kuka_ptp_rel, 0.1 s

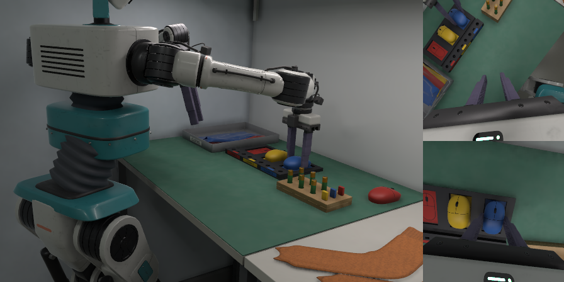R joints 74 56 -79 76 82 -85 44, 522 -407 29, 1 1 -100, -42 -91 -1, 57. L joints 83 -9 -74 104 77 -97 39, 286 -164 177, 8 -25 -97, -94 -34 1, 39. Torso joints 340. Base. Camera -759 -920 474, 80 53 -27, 56 -83 2

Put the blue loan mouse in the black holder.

R: PTP_REL {A1 -0.08, A2 -0.04, A3 -0.01, A4 -0.08, A5 -0.03, A6 0.09, A7 -0.04}
R: GRIP(53.1)
